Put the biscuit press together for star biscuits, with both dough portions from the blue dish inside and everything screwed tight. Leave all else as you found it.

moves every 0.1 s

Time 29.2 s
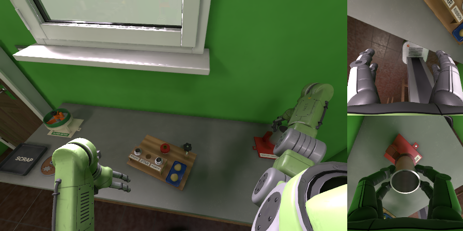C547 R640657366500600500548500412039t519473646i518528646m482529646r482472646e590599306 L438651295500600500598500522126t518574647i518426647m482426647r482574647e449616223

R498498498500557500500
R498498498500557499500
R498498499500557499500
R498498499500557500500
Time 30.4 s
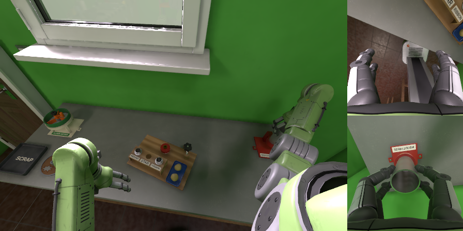C547 R640658366500600500406500534039t519473646i518528646m482529646r482472646e591606307 L438651295500600500598500522126t518574647i518426647m482426647r482574647e450616224

R499498498500556500500
R499498498500557500500
R499498498500557500500
R499498498500556500500
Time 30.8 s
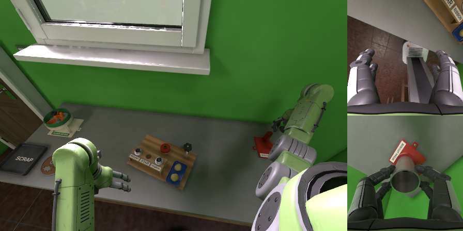C547 R640658365500600500459500591039t519473646i518528646m482529646r482472646e591608306 L438651295500600500598500522126t518574647i518426647m482426647r482574647e450616223

R499498498500556500500
R499498498500556500500
R499498498500557500500
R499498498501556500500
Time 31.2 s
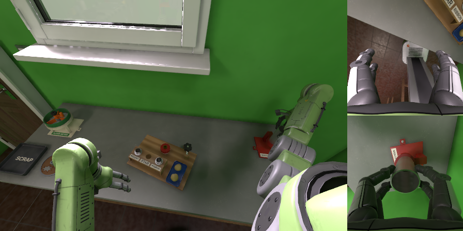C547 R640658365500600500537500593039t519473646i518528646m482529646r482472646e591609307 L438651295500600500598500522126t518574647i518426647m482426647r482574647e450616223

R499498498501556500500t499516495i501475492m501474491r501526491
R499498498500557500500t500505499i500491498m500491498r500509498
R499498498500553500500t500499500i500501500m500501500r500499500
R499499498500534500500t500499500m500501500r500499500
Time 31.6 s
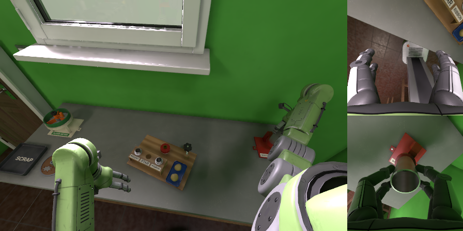C547 R640658365500600500591500542043t519471646i518530647m482531647r482470646e592610307 L438651295500600500598500522126t518574647i518426647m482426647r482574647e450616223

R498499498500510500500t500499500i500501500m500501500r500498500
R498499498500481500500t500498500i500501500m500501500r500498500
R499499498500459500500t500495500i500505500m500505500r500494500
R499499498500448500500t499494500i500505500m500506500r500495500
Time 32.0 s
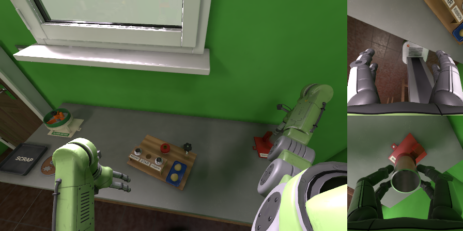C547 R640658365500600500572500569050t519468646i518533647m482534647r482467646e591610307 L438651295500600500598500522126t518574647i518426647m482426647r482574647e450616224

R499498499500446500500m500504500
R499499499500447500500i500502500m500501500
R499499499500447500500
R499499498500447500500
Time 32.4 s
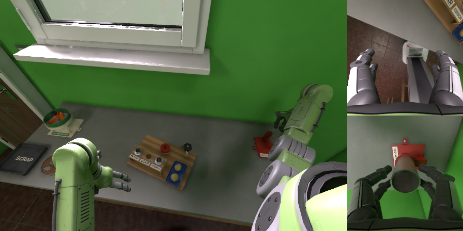C547 R640658365500600500504500600056t518465646i518536647m482536647r482464646e592609307 L438652295500600500598500522126t518574647i518426647m482426647r482574647e450616224

R499498498500447500500
R499498498500447500500
R499499499500446500500
R499499499500447500500
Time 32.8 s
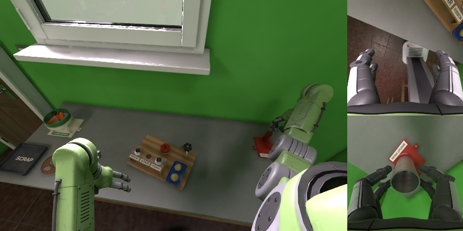C547 R640658365500600500434500575056t518464646i518536647m482536647r482464646e591608307 L438651295500600500598500522126t518574647i518426647m482426647r482574647e450616224

R500498499500447500500
R499499499500447500500
R499499499500447500500
R499499498500447500500
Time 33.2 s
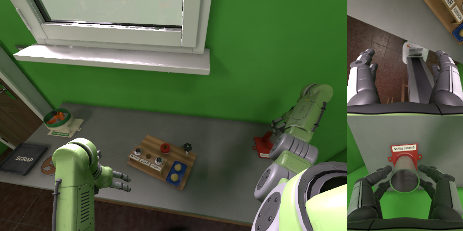C547 R640658366500600500400500510056t518464646i518536647m482536647r482464646e591606307 L438651295500600500598500522126t518574647i518426647m482426647r482574647e450616224

R499498498500447500500
R499498498501447500500
R499498499501446500500t500502500i500497500m500497500r500503500
R499499499500446500500t500505500i500495500m500495500r500505500
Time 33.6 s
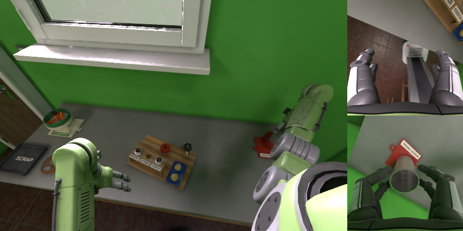C547 R640658366500600500422500438054t518465646i518535647m482535647r482465646e591605306 L438651295500600500598500522126t518574647i518426647m482426647r482574647e450616224

R500499499500451499500i500495500m500495500
R500499499500469499500t500504500i500495500m500495500r500505500
R499499498500487500500t500504500i500495500m500495500r500505500
Rt500504500i500495500m500495500r500505500
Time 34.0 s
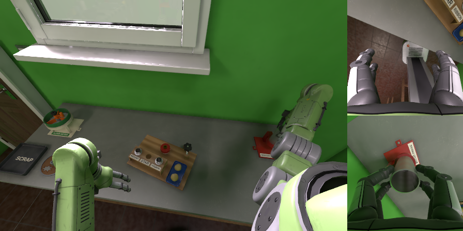C547 R640658365500600500450500413044t518470646i518530647m482530647r482469647e591603306 L438651295500600500598500522126t518574647i518426647m482426647r482574647e450616224

Rt500499500i500499500m500499500r500501500
Rt500508498i500487497m500487497r500513497
Rt500517495i500475492m500475492r500526492
Rt500524492i500467487m500467487r500535487
R498498498
R498497498r500533487
hold
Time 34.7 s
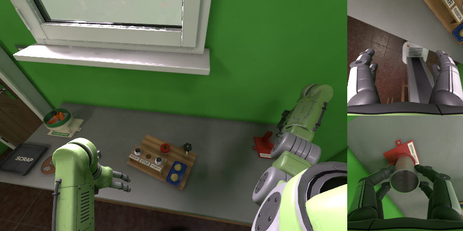C547 R640658365500600500450500413039t519472646i518527646m482527646r482471646e591603306 L438651295500600500598500522126t518574647i518426647m482426647r482574647e450616223

hold
R498497498500522500500
R498497498500544500500
R499497498500555500500
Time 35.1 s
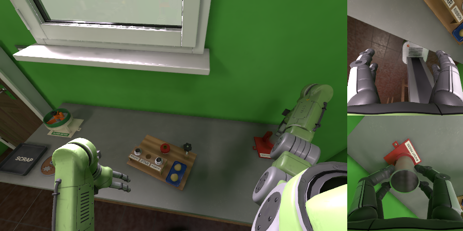C547 R640658365500600500427500431039t519472646i518527646m482527646r482471646e591604306 L438651295500600500598500522126t518574647i518426647m482426647r482574647e450616223

R499497498500555500500
R499497498500555500500
R499497498500556500500
R499497498500555500500
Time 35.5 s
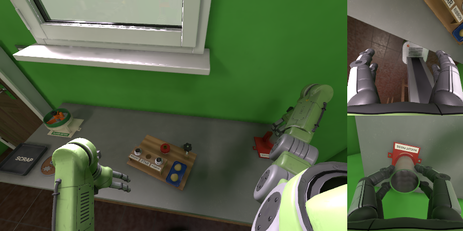C547 R640658365500600500400500503039t519472646i518527646m482527646r482471646e591606306 L438651295500600500598500522126t518574647i518426647m482426647r482574647e450616223

R499497498500555500500
R499497498500555500500
R499497498500555500500
R498497498500555500500
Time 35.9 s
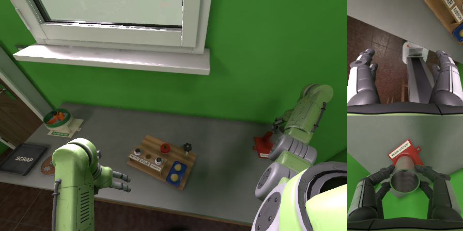C547 R640658365500600500431500572039t519472646i518527646m482527646r482472646e591608306 L438651295500600500598500522126t518574647i518426647m482426647r482574647e450616223

R498497498500555499500
R498497497501555499500
R498497497501555500500
R498497497500555500500
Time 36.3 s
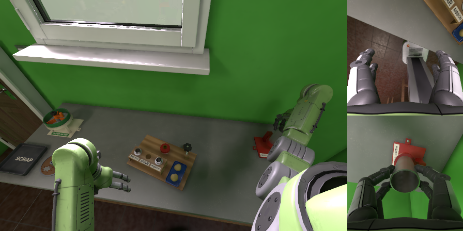C547 R640658365500600500503500600039t519472646i518527646m482527646r482472646e591610306 L438651295500600500598500522126t518574647i518426647m482426647r482574647e449616223

R498497498500555500500
R498497498500555500500
R498497497501555500500t499516495i501476492m501476492r501525491
R498497497501555500500t500506499i500491498m500491498r500509498
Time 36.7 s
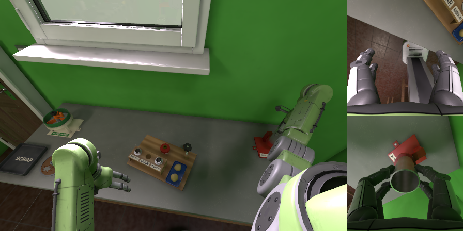C547 R640658365500600500572500569039t519472646i518527646m482528646r482472646e591610306 L438651295500600500598500522126t518574647i518426647m482426647r482574647e449616223

R498497498500551500500t500499500i500501500m500501500r500499500
R498497498500533500500
R498498498500509500500t500498500i500501500m500501500r500498500
R499498498500481500500t500498500i500501500m500501500r500498500
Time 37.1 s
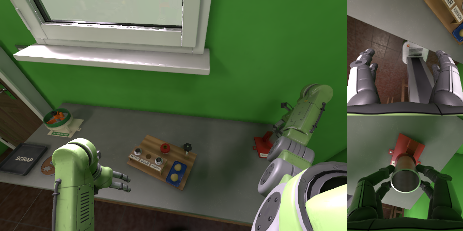C547 R640658365500600500596500529044t519471646i518531647m482531647r482470647e591610307 L438651295500600500598500522126t518574647i518426647m482426647r482574647e450616223

R499498498500460500500t500494500i500505500m500505500r500494500
R499499498500449500500t500493500i500506500m500506500
R499499499500446500500t499495501
R499499499500446500500t499498501i500502500m500502500
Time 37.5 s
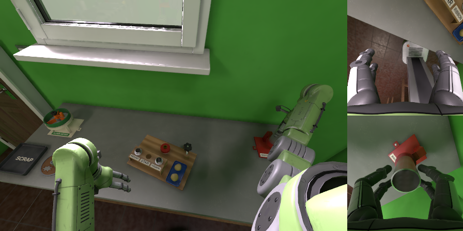C547 R640658365500600500559500581056t519464646i518536647m482536647r482465647e592609307 L438652295500600500598500522126t518574647i518426647m482426647r482574647e450616224

R499499499500447500500
R499499498500447500500t500501500
R499498498500447500500
R499498498500447500500i500499500
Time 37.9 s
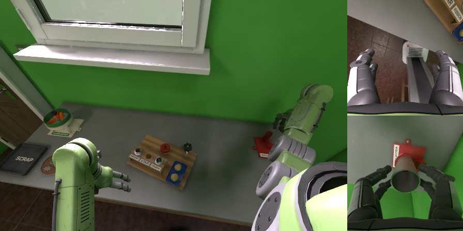C547 R640658365500600500487500599057t518464647i518537647m482536647r482465647e591609307 L438651295500600500598500522126t518574647i518426647m482426647r482574647e450616224

R499499499500447500500
R499499499500447500500
R499499499500447500500
R499498499500447500500
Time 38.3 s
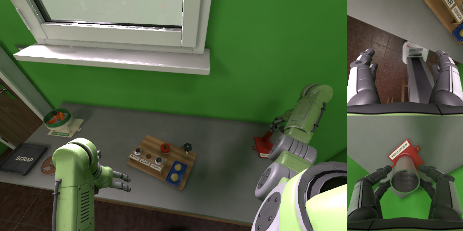C547 R640658365500600500423500563056t518464647i518536647m482536647r482464647e591607307 L438651295500600500598500522126t518574647i518426647m482426647r482574647e450616224

R499498499500446500500
R499499498500447500500
R499499498500447499500
R499499498501447499500
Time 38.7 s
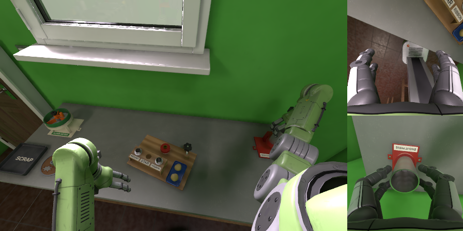C547 R640658365500600500400500492056t518464647i518536647m482536647r482464647e591606306 L438651295500600500598500522126t518574647i518426647m482426647r482574647e450616224

R499499499500447500500t500503500i500497500m500497500r500503500
R499499499500447500500t500505500i500495500m500495500r500505500
R499498499500450500500t500505500i500495500m500495500
R499499498500468500500t500506500i500494500m500495500r500505500
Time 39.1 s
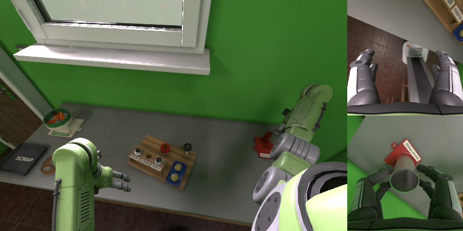C547 R640658365500600500432500427048t518468647i518532647m482533647r482468647e591604306 L438651295500600500598500522126t518574647i518426647m482426647r482574647e450616224

Rt500501500i500494500m500495500r500505500
R499499498500498500500i500494500m500495500r500501500
Rt500502500i500498500m500499500
Rt500511497i500487496m500488497r500514497
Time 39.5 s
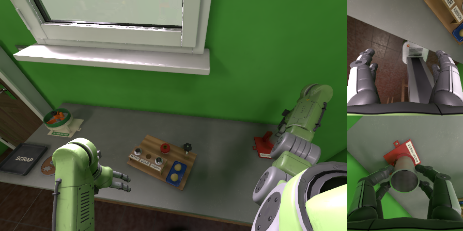C547 R640658365500600500441500420045t518468647i518529647m482529647r482468647e591604306 L438651295500600500598500522126t518574647i518426647m482426647r482574647e450616224

R499499499500504500500t500521494i500475491m500476492r500527491
R499499499500523500500t500526491i500467486m500467487r500536486
R498498499501544500500
R498498499501555500500
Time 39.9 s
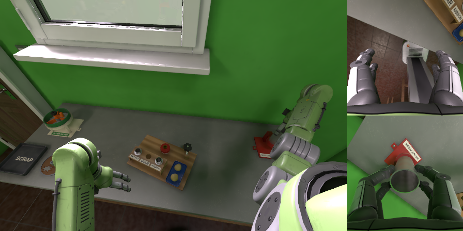C547 R640658365500600500419500442040t519472646i518527646m482528646r482471646e591605306 L438651295500600500598500522126t518574647i518426647m482426647r482574647e450616223

R499498498500557500500r500533488
R499498499500558500500i500468487
R499498499500559500500
R499498498500558500500
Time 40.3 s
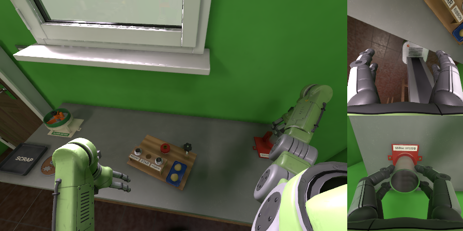C547 R640659365500600500402500520039t519472646i518527646m482527646r482471646e591607306 L438651295500600500598500522126t518574647i518426647m482426647r482574647e450616223

R499498498500558500500
R499498498500557500500
R499498498500557500500
R498498498500558500500
